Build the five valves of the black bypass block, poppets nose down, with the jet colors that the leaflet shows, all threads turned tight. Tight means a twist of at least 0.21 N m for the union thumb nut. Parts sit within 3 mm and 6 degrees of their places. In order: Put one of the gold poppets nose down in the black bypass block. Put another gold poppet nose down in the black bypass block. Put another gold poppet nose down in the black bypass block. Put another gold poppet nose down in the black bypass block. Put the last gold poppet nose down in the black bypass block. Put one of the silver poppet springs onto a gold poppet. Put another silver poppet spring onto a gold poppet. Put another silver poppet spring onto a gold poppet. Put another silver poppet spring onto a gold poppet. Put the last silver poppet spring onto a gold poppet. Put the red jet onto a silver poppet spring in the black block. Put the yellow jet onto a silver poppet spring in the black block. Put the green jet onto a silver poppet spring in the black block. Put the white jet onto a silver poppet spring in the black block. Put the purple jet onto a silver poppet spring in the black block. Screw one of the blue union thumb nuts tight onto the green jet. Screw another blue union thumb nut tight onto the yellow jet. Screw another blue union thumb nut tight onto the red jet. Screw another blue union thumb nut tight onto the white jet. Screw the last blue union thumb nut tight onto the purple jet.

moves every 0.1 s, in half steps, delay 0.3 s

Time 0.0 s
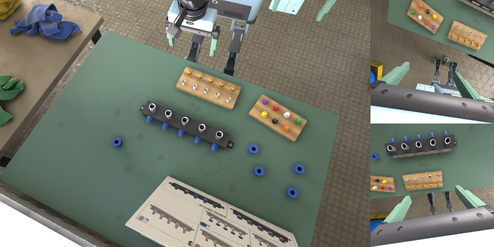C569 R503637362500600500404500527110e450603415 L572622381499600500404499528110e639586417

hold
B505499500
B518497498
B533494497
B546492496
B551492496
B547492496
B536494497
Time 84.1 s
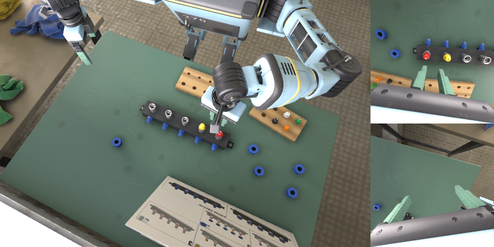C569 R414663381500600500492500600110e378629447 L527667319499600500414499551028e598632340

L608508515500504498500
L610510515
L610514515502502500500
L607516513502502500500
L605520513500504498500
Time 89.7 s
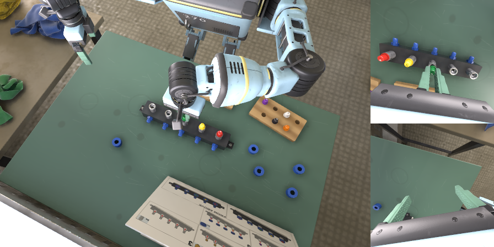C569 R414663381500600500492500600110e378629447 L497674323499600500407499537013e572631338

L500512498
L500516500e504504500
L500518500500502500500e504502500
L500516498500516500500
L500510498502528500500
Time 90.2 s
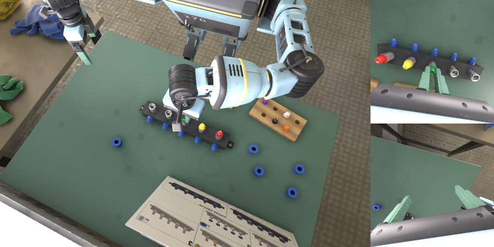C569 R414663381500600500492500600110e378629447 L497676323499600500407499537013e572632338

L500508498502520500500
L500506500500508500500
hold
hold
L500504500500500500515
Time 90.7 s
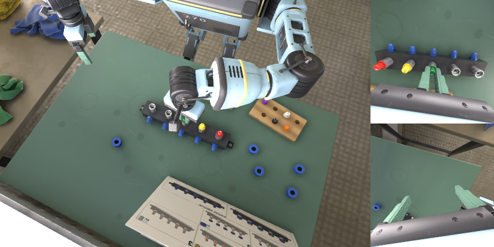C569 R414663382500600500492500600110e378629447 L497678323499600501413498549013e572632338

hold
L500502498
hold
L500496500
L500478500
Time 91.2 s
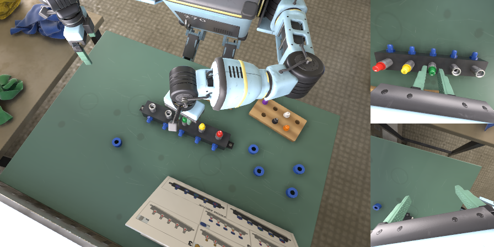C569 R414663381500600500492500600110e378629447 L497678323499600501413499550028e572633338

L506460499
L530454503
L559458507
L583470511500502498500e577486504
L597484512e593490508
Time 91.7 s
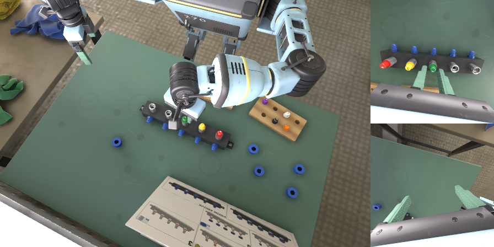C569 R414663381500600500492500600110e378629447 L498673323499600500413499550028e572631338

L603492513502504500500
L605498513
L603502513
L602504513500502498500
L602506513e593512536
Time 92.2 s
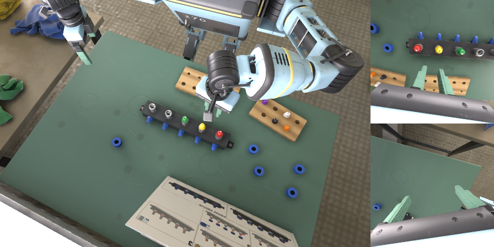C569 R414663381500600500492500600110e378629447 L519667325499600500414499552028e594628340

L603508513502502500500e596516544
L603510513502502500500e590518549
L602512513500504498500
L600516514
L602520513502502500500
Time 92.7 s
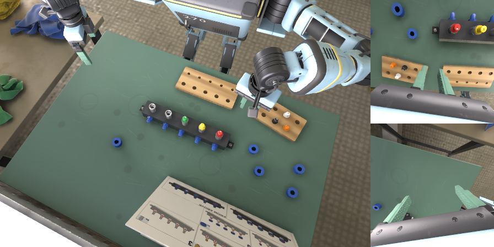C569 R414663381500600500492500600110e378629447 L550668329498600500415499553028e620632348

L601524511502502500500
L595530512
L579538511500502498500
L559544507
L532542503500502500500
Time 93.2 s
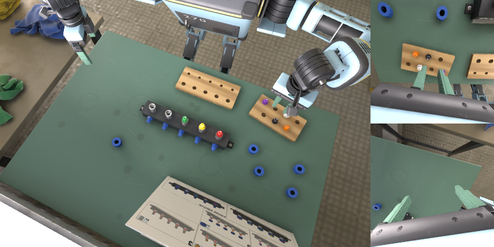C569 R414663381500600500492500600110e378629447 L578674333499600500417499555028e642640365

L510532501
L500516500
hold
hold
L498518500
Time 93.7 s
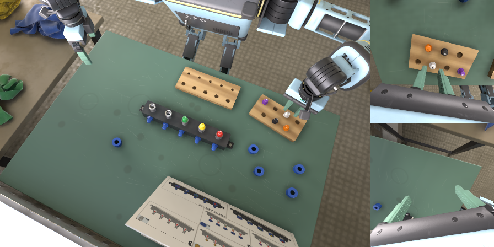C569 R414663381500600500492500600110e378629447 L588684334499600499417500556028e651645377

L498534500
L500532500
L500522500
hold
hold
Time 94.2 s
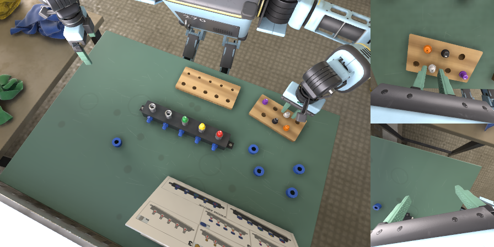C569 R414663381500600500492500600110e378629447 L588688334499600499417500556028e651646377

L500500500
L500500500500500500481
hold
hold
hold
hold
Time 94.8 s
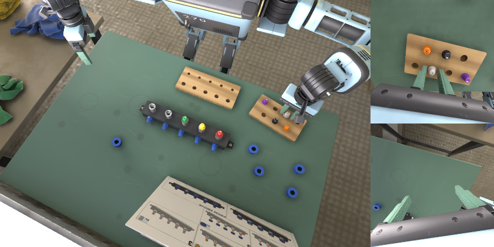C569 R414663381500600500492500600110e378629447 L588690334499600499417500556028e651646377

L500500500500500500496
L500490500500500500504
L500472500
L486456499500498500500
Re500500500 L462446497500496500500e475476462
L435448495502496498500
L413456495500494500500
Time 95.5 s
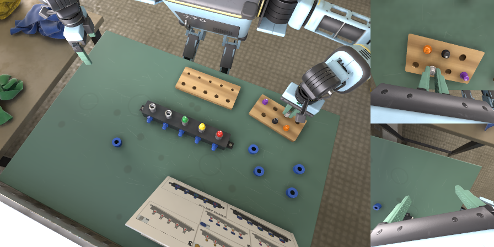C569 R414663381500600500492500600110e378629447 L588688334499600499417500556013e651646377

L401466496500494500500
L397470495500494500500e424468428
L397476495500494500500e420470435
L397480495500494502500e417470443
L397484495500494502500
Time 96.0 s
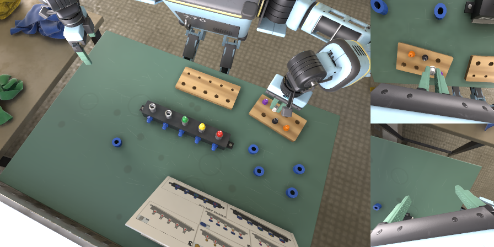C569 R414663381500600500492500600110e378629447 L570675333500600500415500552013e639639362

L395484495500494500500
L393486495500496500500
L393488495498496500500
L395492495498494502500e401480474
L395492495500494502500e404480482
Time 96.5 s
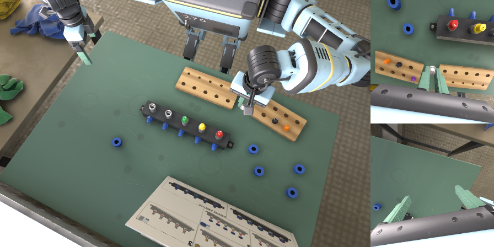C569 R415663381500600500492500600110e378629447 L542669332500600501412499548013e615632346

L395494493500494502500e401482488
L395496493498494500500
L395500495498494500500
L393504495498494502500
L401512494498494502500
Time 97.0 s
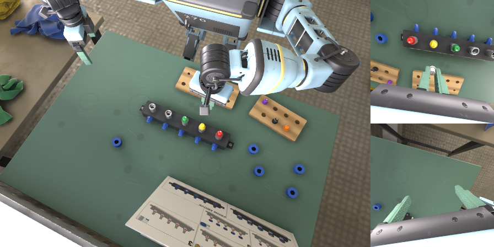C569 R414663381500600500492500600110e378629447 L516667331500600501410499544013e588627339

L415522495500494502500
L443530495
L476534496e480512502
L496524498
L502512500
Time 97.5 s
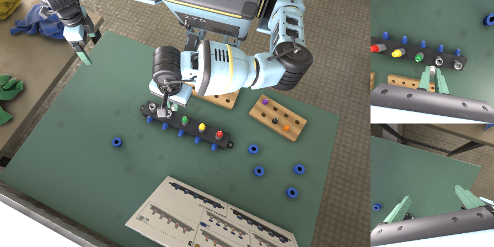C569 R414663381500600500492500600110e378629447 L486669329499600501407499538013e561627341

hold
hold
hold
L500502498
L500506498
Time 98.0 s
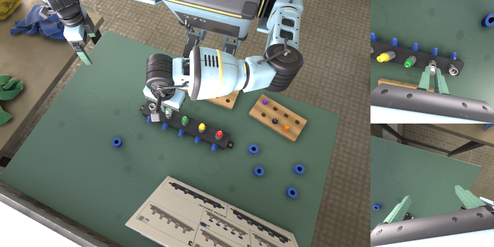C569 R414663381500600500492500600110e378629447 L483674329499600501407498537013e558629341

L500510500
L500512500
L500514500
L500516500500502500500
L500512500500516500500
L500510500500528500500
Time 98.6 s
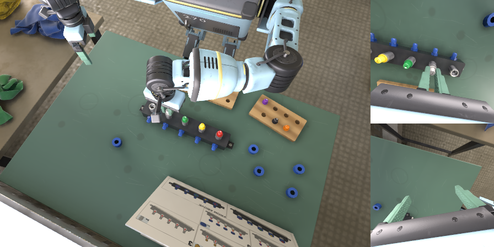C569 R414663381500600500492500600110e378629447 L483676329499600501407499537013e558630340

L500508500500520500500
L500504500500508500500
hold
hold
L500504498500500500515
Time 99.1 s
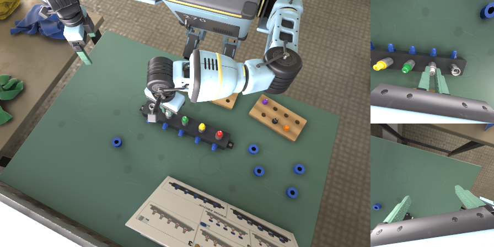C569 R414663381500600500492500600110e378629447 L483678329499600501413498549013e559632340

hold
hold
hold
L500488502
L500468502
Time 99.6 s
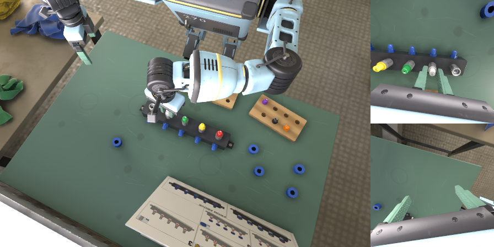C569 R414663381500600500492500600110e378629447 L483678329499600501413498550028e559632340

L518454504
L549454510500502498500e546468498
L580464515
L600478520500502500500
L608490521
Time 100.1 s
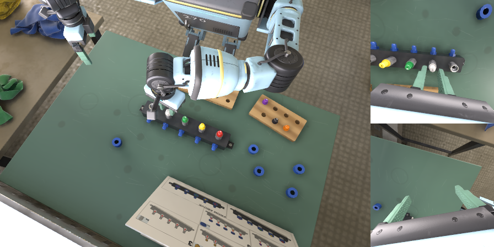C569 R414663381500600500492500600110e378629447 L484672329499600501413498550028e560629340

L612496523502502498500
L612500525502504498500e609504509
L612504525e612506517
L612508525502502500500e608514523
L612512523502502500500e611520531
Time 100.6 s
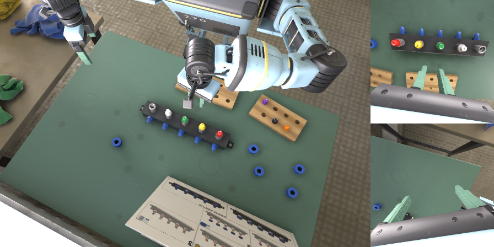C569 R414663381500600500492500600110e378629447 L510667334499600500414499551028e585627339

L610514523500504498500
L610516525
L608522523502502498500
L608528523502502500500
L596534522502504500500
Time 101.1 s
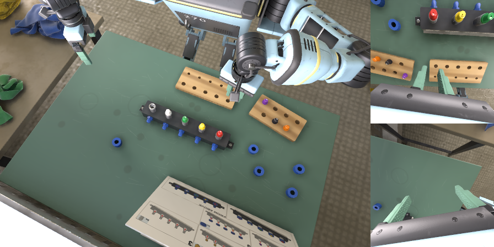C569 R414663381500600500492500600110e378629447 L540669341499600499416499554028e615631346

L582542519
L557546511500502498500
L526542504
L506528501
L500512500
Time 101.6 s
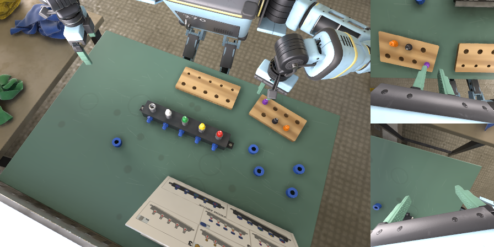C569 R415663381500600500492500600110e378629447 L566677347499600500417499556028e640640363

hold
hold
L498518500
L498534500
L500534500500500502500
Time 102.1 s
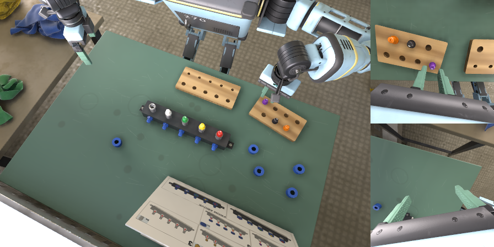C569 R414663381500600500492500600110e378629447 L570683347500600499417500556028e643643366

L500522500
L500512500
hold
hold
L500498500500500500481
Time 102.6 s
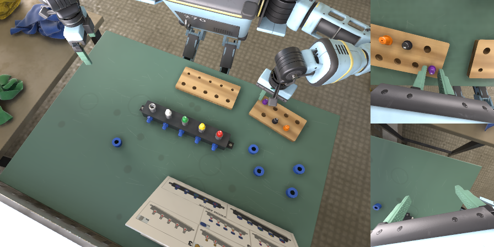C569 R414663381500600500492500600110e378629447 L570690347499600499417499556028e644645367

hold
L500500500
hold
L500498500
L500482500500500500496e500488498
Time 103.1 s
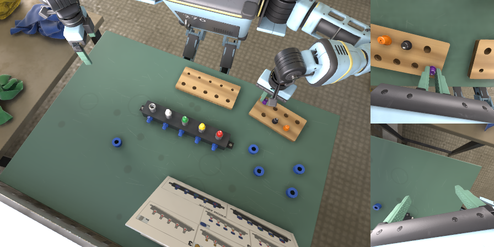C569 R414663381500600500492500600110e378629447 L570690347499600499417500556013e644645367

L496464498500500500504e492482495
Re500498502 L476452498500498500500e476476474
L451446494502494500500e452468454
L427450490500494498500
L411462488500494498500
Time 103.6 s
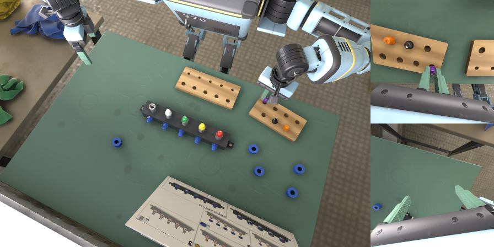C569 R414663381500600500492500600110e378629447 L569685347499600499417499556013e644643366

L403470488500494500500
L401474488500494502500
L401478488500494502500
L399480489e404470462
L398482487498496500500
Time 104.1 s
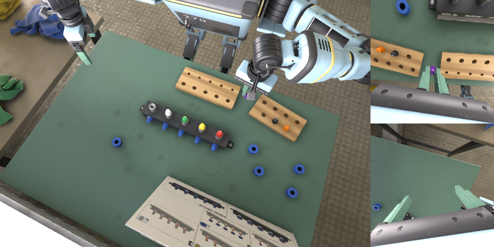C569 R414663381500600500492500600110e378629447 L547674344500600500414500551013e625635351

L397484487498494500500
L399488489500494502500
L399490489500494502500
L398492487498494502500e401482496
L397494487498494500500
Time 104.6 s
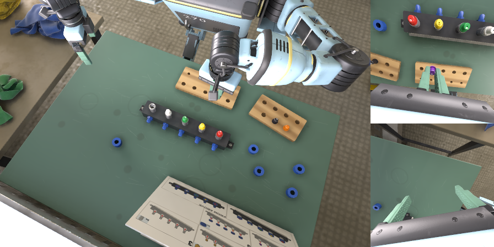C569 R414663381500600500492500600110e378629447 L519669341500600501412500547013e598628341

L397494487498494500500
L397498487500494502500
L398504487500496502500
L400508486498496502500
L415518489498494502500e416508525
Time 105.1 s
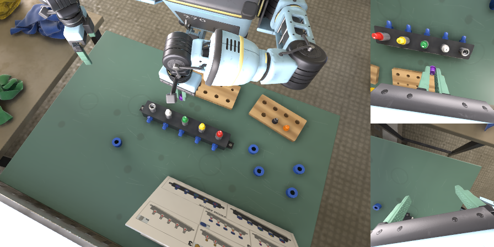C569 R414663381500600500492500600110e378629447 L491667338500600501409499542013e570625340

L433528492498494500500e434512524
L463532493e463512513
L488530497500500502500
L500518498
hold
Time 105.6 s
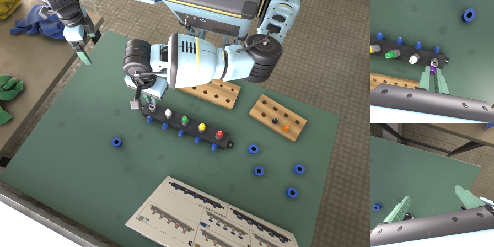C569 R414663381500600500492500600110e378629447 L469671335500600501407499537013e545627346

hold
hold
L500504500
L500508498
L500512498
L500514500
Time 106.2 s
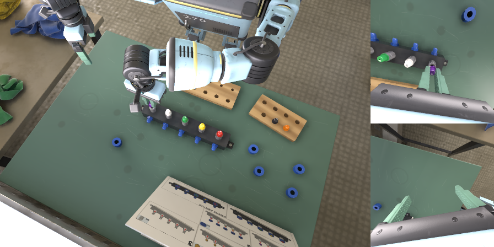C569 R414663381500600500492500600110e378629447 L468674335499600501407498537013e544629346

L500516500
L500516500500502500500
L500512500500514500500
L500510500500526500500
L500508500500522498500
